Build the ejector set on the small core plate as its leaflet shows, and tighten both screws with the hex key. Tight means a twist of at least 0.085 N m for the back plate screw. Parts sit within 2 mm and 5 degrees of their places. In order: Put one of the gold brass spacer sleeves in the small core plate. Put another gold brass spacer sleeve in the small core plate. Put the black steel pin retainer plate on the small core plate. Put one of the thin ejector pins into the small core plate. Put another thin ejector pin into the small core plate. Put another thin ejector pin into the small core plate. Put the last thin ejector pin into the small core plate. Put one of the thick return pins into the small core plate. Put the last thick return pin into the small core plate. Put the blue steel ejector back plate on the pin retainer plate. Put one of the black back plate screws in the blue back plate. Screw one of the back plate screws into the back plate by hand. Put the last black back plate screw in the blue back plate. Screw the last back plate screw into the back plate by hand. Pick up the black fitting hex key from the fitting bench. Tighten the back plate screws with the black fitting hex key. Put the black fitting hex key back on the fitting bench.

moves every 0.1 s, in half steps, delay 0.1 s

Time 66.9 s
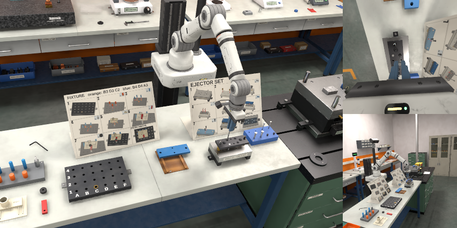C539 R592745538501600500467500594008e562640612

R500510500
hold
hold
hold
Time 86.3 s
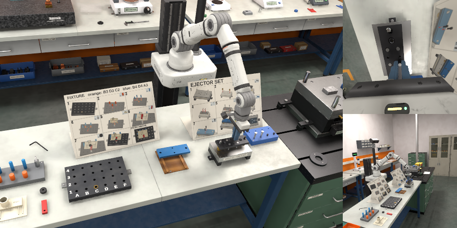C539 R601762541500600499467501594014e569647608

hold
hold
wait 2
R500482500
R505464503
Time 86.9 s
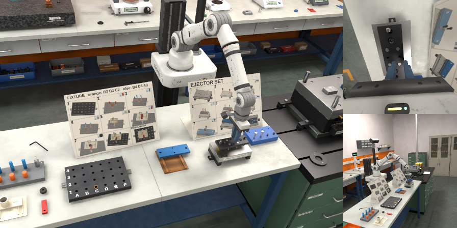C539 R601761541500600500467500594020e569647609

R526446515
R552446531500500500504
R576474545
R588508551
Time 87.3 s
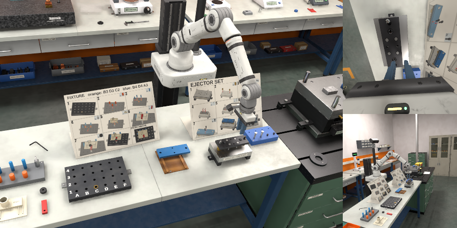C539 R611752547500600499467501594024e572642614

R591534555
R590540552
R578548546501500498500
R560556537
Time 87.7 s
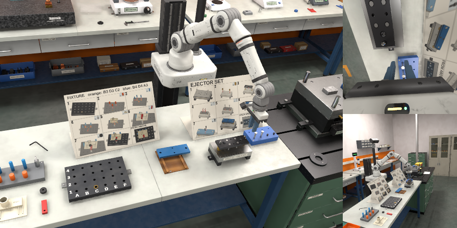C539 R628760558500600499467500594024e583646617

R534552522
R513538509
R502520501
hold
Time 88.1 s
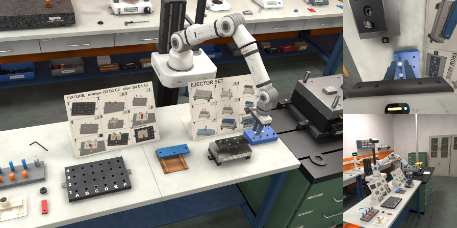C539 R633768561500600500467500594024e587651616

hold
hold
R500498500500500500476
hold
hold
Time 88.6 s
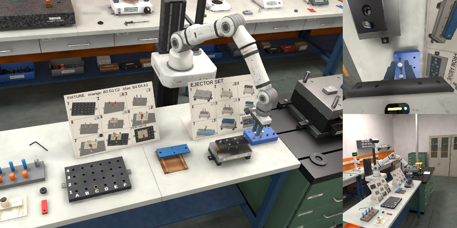C539 R633768560500600500467500594019e587651616

hold
hold
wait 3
R500482500
R500460500
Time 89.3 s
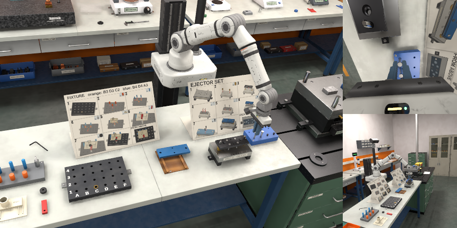C539 R633768561500600500467500594012e587651616

R500428500
R496408500
R479402487
R456414476
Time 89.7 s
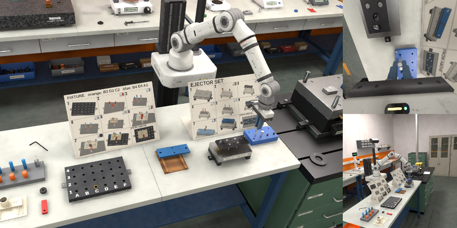C539 R632753560501600500467501594012e582642621

R431442459
R414468448
R404486442
R402490442
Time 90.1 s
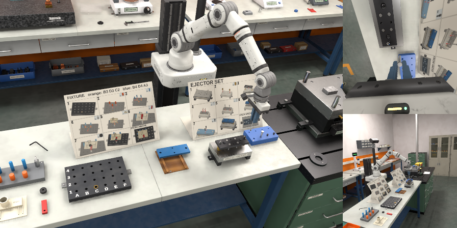C539 R618743551501600500467500594012e573638619

R403492444
R403492444
R404498445
R412506449
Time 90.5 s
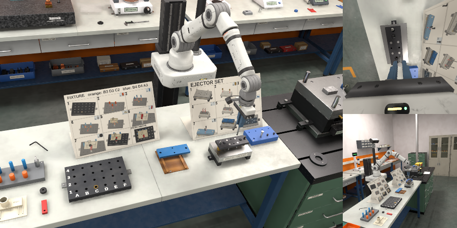C539 R598741539501600500467500594012e563639613

R438520464
R467528481
R489520495
R496508498
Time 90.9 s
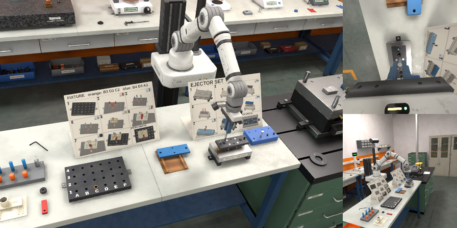C539 R587745533500600500467500594012e560642609

hold
hold
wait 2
R502500501
R504504502500498500500
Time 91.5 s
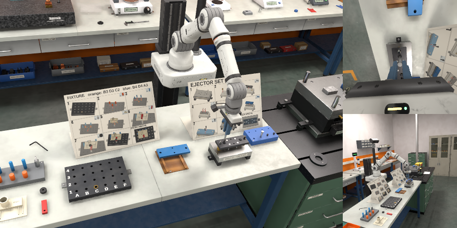C539 R587746532500600500467500594012e560642609

R504508500
R502510501
R500510500
R500510500
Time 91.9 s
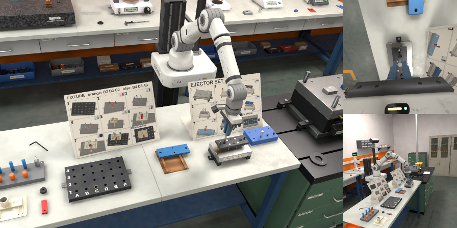C539 R587748533500600500466500594012e560643608

R500508500
hold
hold
hold
R500512500
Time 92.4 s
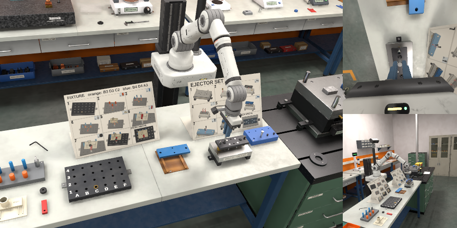C539 R587749532500600500466500594012e560644608

R500526500
R499536502
R499536502
R499538502
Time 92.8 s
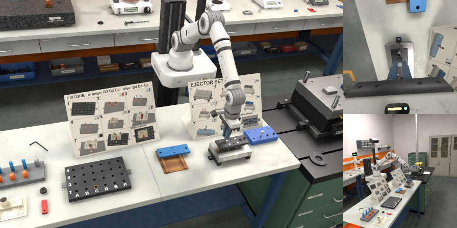C539 R587755532500600500466500594012e561646606

R500536500
R500532500
R500522500
hold
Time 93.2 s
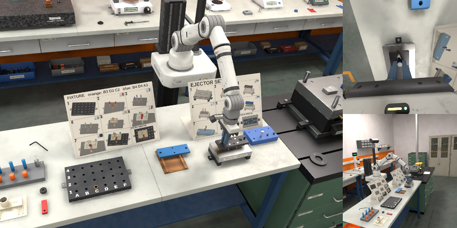C539 R587762532500600500466500594012e562649604

hold
hold
R499500502500500500512
hold
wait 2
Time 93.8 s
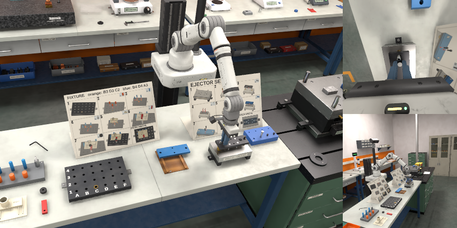C539 R587762533500600500466500594020e562650604

hold
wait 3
R502482501
R509462505
R538448519
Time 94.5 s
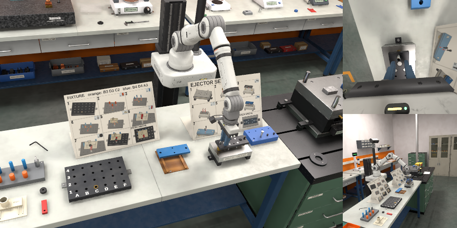C539 R588760533500600500466500594024e562648605

R567450536
R593470551
R602488556
R604502559
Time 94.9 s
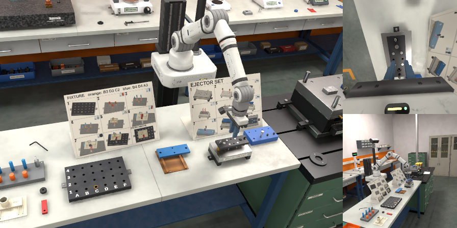C539 R602752541500600500466500594024e569643612

R605502558
R607502558
R605504558
R602514556
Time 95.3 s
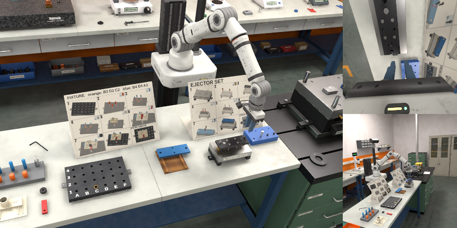C539 R623752553500600500466500594024e580644618

R594528554
R573552541
R551568528
R524566514
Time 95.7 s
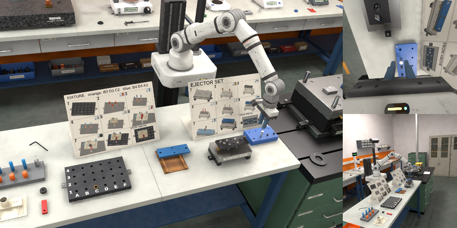C539 R640760563500600500466500594024e590650619

R509548505
R500522500
hold
hold
